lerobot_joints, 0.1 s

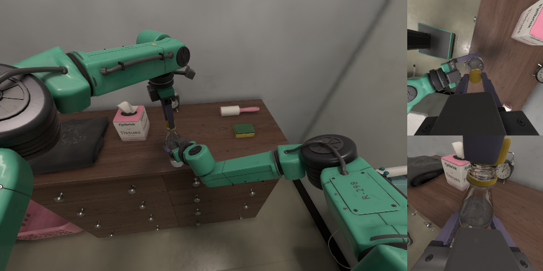R joints 76 26 -116 93 -1 -39 100, 584 57 97, 75 40 -53, 47 -88 0, 60. L joints 114 4 -118 57 124 -83 154, 569 50 230, 0 0 -100, 94 34 0, 30. Torso joints 827. Camera 135 -10 600, 69 -8 -72, -12 -99 0
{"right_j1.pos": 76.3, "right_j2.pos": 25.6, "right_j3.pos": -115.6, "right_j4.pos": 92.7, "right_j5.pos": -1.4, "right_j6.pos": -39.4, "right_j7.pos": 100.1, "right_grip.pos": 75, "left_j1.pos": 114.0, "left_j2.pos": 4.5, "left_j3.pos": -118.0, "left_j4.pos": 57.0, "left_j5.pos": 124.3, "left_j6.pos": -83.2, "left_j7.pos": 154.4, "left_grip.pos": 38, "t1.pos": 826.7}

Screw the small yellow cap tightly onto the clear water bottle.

{"right_j1.pos": 76.3, "right_j2.pos": 25.6, "right_j3.pos": -115.6, "right_j4.pos": 92.8, "right_j5.pos": -1.4, "right_j6.pos": -39.4, "right_j7.pos": 100.1, "right_grip.pos": 71, "left_j1.pos": 113.6, "left_j2.pos": 4.7, "left_j3.pos": -118.2, "left_j4.pos": 57.6, "left_j5.pos": 124.0, "left_j6.pos": -82.5, "left_j7.pos": 154.7, "left_grip.pos": 26, "t1.pos": 826.7}
